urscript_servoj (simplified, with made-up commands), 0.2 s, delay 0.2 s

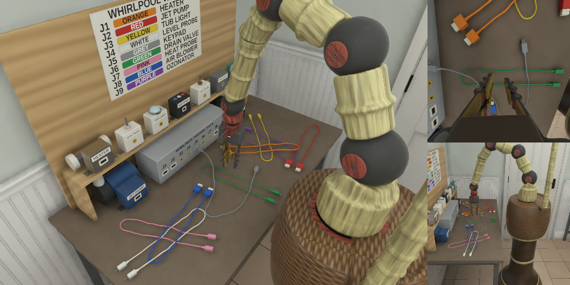R joints 34 29 38 94 0 18 62, 450 -283 925, 0 0 -100, -99 10 0, 27. Torso joints 412. Base. Camera 147 568 1777, 31 -70 -64, -92 -40 -1
servoj([0.5941, 0.5147, 0.6630, 1.6456, -0.0033, 0.3162, 1.0805])
rq_move(204)
set_torso([0.412])
set_base([0.000, 0.000, 0.0000])

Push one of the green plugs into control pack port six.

servoj([0.6337, 0.4166, 0.7352, 1.7779, -0.0131, 0.2138, 1.7661])
